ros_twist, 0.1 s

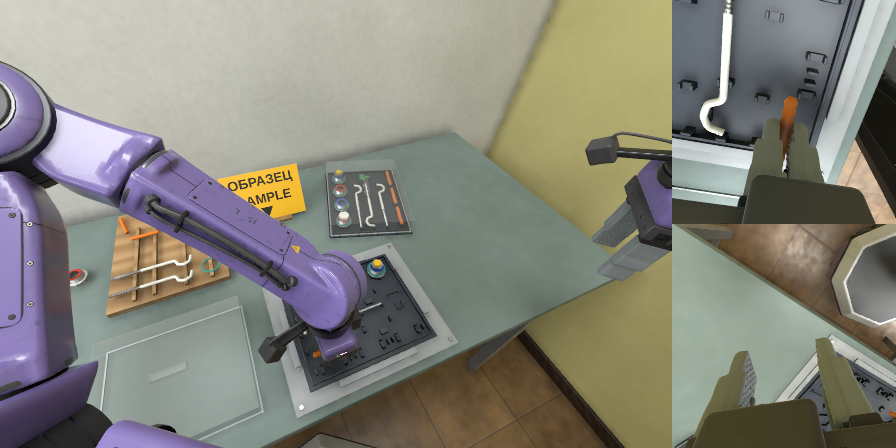R 440 -300 1110, 0 0 -100, -98 20 0, 50. L 299 66 914, 1 1 -100, -82 -57 -1, 9. Base. Camera 126 16 1433, 65 15 -74, 22 -98 0

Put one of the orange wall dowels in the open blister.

right_twist: {linear: {x: 0.000, y: 0.000, z: 0.000}, angular: {x: 0.00, y: 0.00, z: 0.00}}
right_gripper: {position: 0.050}
left_twist: {linear: {x: -0.007, y: -0.006, z: -0.008}, angular: {x: 0.00, y: 0.00, z: 0.00}}
left_gripper: {position: 0.000}
cmd_vel: {linear: {x: 0.000, y: 0.000}, angular: {z: 0.00}}
